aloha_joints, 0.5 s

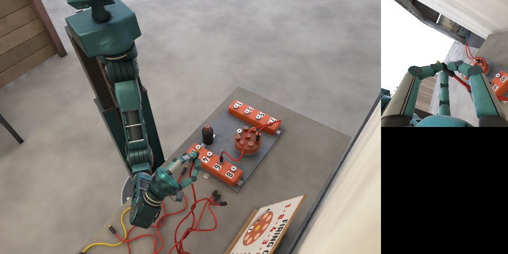R joints 25 34 75 142 -95 130, 490 20 407, -14 98 10, -9 9 -99, 13, tips 0 -13 152, 14 8 152, -13 8 151. Torso joints 709. Base. Camera 943 -224 1180, -56 31 -77, 56 83 -8
[0.432, 0.598, 1.304, 2.483, -1.656, 2.270, 0.09, 0.000, -0.013, 0.152, 0.014, 0.008, 0.152, -0.013, 0.008, 0.151, 0.709, 0.000, 0.000, 0.000]

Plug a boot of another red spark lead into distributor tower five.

[0.442, 0.564, 1.341, 2.466, -1.553, 2.181, 0.00, 0.000, -0.012, 0.152, 0.002, 0.003, 0.146, -0.002, 0.002, 0.146, 0.709, 0.000, 0.000, 0.000]
